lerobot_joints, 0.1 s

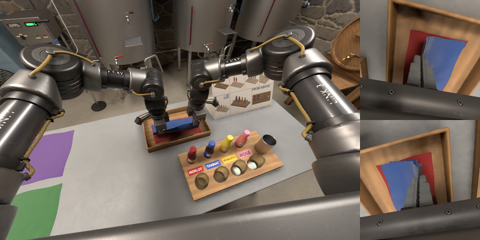R joints 99 14 -120 91 -62 9 66, 547 -137 71, 0 0 -100, -98 -19 0, 2. L joints 97 3 -114 89 -66 7 97, 514 41 69, 0 0 -100, 98 18 0, 2. Torso joints 777. Base. Camera 126 -9 617, 63 -7 -77, -12 -99 0
{"right_j1.pos": 99.5, "right_j2.pos": 13.7, "right_j3.pos": -120.1, "right_j4.pos": 90.6, "right_j5.pos": -62.0, "right_j6.pos": 9.0, "right_j7.pos": 65.7, "right_grip.pos": 2, "left_j1.pos": 96.6, "left_j2.pos": 2.7, "left_j3.pos": -114.1, "left_j4.pos": 88.9, "left_j5.pos": -66.3, "left_j6.pos": 6.8, "left_j7.pos": 96.7, "left_grip.pos": 2, "t1.pos": 776.7, "forward.pos": 0.0, "left.pos": 0.0, "turn_left.pos": 0.0}

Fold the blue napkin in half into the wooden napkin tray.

{"right_j1.pos": 100.9, "right_j2.pos": 12.8, "right_j3.pos": -119.3, "right_j4.pos": 87.8, "right_j5.pos": -63.4, "right_j6.pos": 11.6, "right_j7.pos": 64.0, "right_grip.pos": 0, "left_j1.pos": 98.5, "left_j2.pos": 2.9, "left_j3.pos": -113.6, "left_j4.pos": 87.0, "left_j5.pos": -67.3, "left_j6.pos": 9.9, "left_j7.pos": 95.2, "left_grip.pos": 1, "t1.pos": 777.4, "forward.pos": 0.0, "left.pos": 0.0, "turn_left.pos": 0.0}
